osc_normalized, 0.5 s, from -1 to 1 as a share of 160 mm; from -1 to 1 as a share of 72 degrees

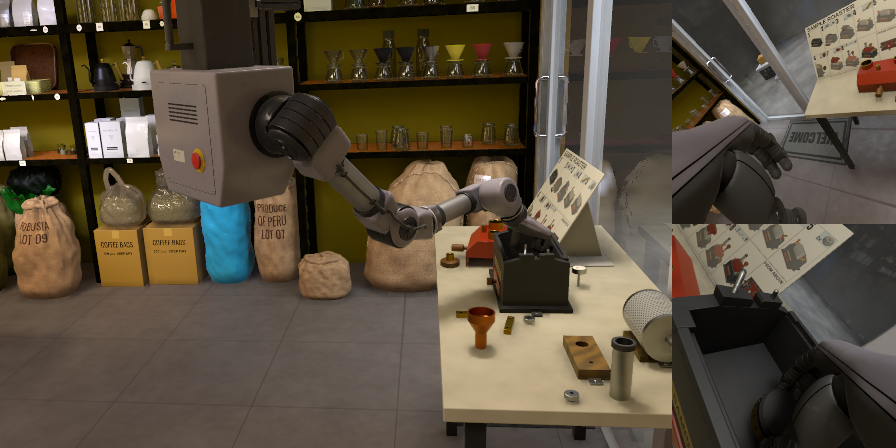R 702 -256 80, 0 -2 -100, 96 -28 0, 45, tips 16 14 124, 23 74 125, 5 74 125, -12 43 56, -28 40 50. L 496 410 345, -1 -1 -100, -100 0 1, 40, tips 15 -19 124, 23 -74 125, 5 -75 126, -13 -75 122, -34 -75 109. Base. Camera -672 -1222 662, 59 76 -27, 78 -62 -5

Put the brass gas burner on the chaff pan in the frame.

[0.002, -0.003, -0.079, 0.000, 0.000, 0.000, 0.36, 0.000, 0.000, 0.000, 0.000, 0.000, 0.000, 0.000, 0.000, 0.000, 0.000, 0.000, 0.000, 0.000, 0.000, 0.000, 0.000, 0.000, 0.000, 0.000, 0.000, 0.000, 0.16, 0.000, 0.000, 0.000, 0.000, 0.000, 0.000, 0.000, 0.000, 0.000, 0.000, 0.000, 0.000, 0.000, 0.000, 0.000, 0.000, 0.000, 0.000]
